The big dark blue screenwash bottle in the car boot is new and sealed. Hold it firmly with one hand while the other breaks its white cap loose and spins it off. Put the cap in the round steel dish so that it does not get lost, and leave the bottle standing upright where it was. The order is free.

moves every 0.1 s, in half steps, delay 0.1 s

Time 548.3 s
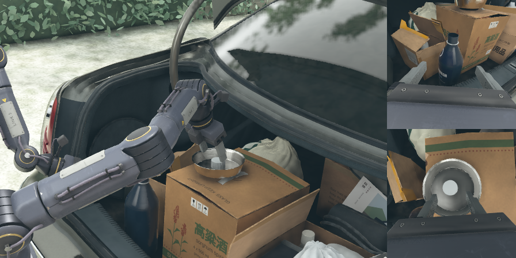C525 R528696642532589532570500429070e487651548 L453735656595531509509500400110e362657688

R461420461e482460466
R467432467e485470473
R475454476
R487474486
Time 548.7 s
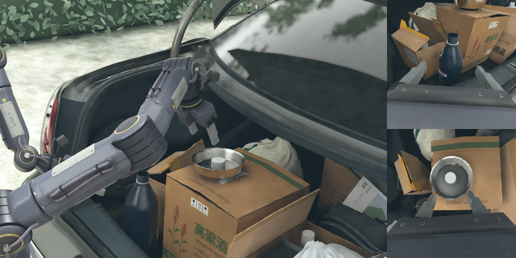C525 R521682635532589532570500429070e483643542 L453735656595531509509500400110e362657688

R495490494
hold
hold
hold
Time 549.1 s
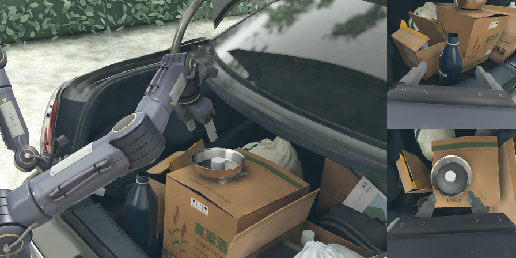C525 R520681635532589532570500429070e483643541 L453735656595531509509500400110e362657688

hold
hold
hold
hold
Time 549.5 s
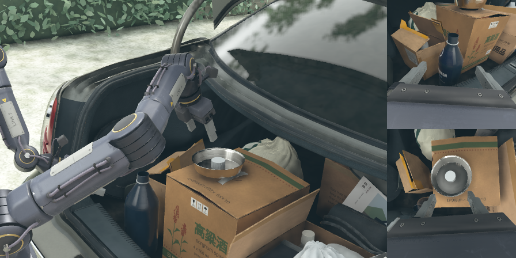C525 R520681635532589532570500429070e483643541 L453735656595531509509500400110e362657688

hold
hold
hold
hold
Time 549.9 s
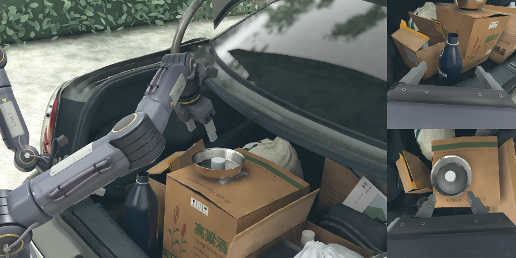C525 R520681635532589532570500429070e483643541 L453735656595531509509500400110e362657688

done
